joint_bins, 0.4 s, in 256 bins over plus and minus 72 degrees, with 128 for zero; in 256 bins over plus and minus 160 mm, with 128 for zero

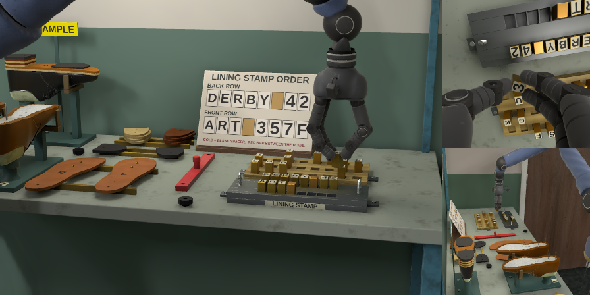R joints 6 125 -40 96 -52 30 24, 425 -916 895, 2 -1 -100, 37 93 0, 11, tips 0 -17 176, 15 14 177, -15 19 178. Torso joints 531. Base. Camera -1084 -784 1294, 96 7 -25, 7 -100 -1

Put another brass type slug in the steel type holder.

128 139 116 142 147 127 56 0 128 128 128 128 127 128 128 128 128 128 128 128 128
